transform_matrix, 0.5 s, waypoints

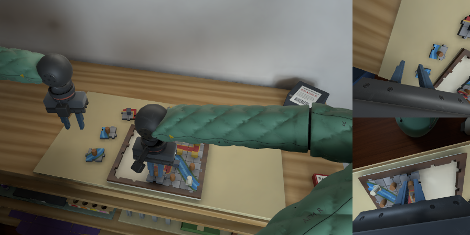R 510 -145 51, 0 0 -100, -7 100 0, 15. L 578 149 95, 0 -1 -100, 27 -96 0, 34. Camera 78 -316 733, 69 18 -70, 27 -96 2
right matrix: -0.998 -0.069 0.003 0.510 -0.069 0.998 -0.002 -0.145 -0.003 -0.003 -1.000 0.051; gripper: 0.015
left matrix: 0.962 0.273 0.000 0.578 0.273 -0.962 -0.005 0.149 -0.002 0.005 -1.000 0.095; gripper: 0.034

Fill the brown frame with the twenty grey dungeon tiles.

right matrix: -0.998 -0.070 0.000 0.510 -0.070 0.998 0.005 -0.145 0.000 0.005 -1.000 0.050; gripper: 0.000
left matrix: 0.962 0.273 0.000 0.577 0.273 -0.962 -0.004 0.149 -0.001 0.004 -1.000 0.096
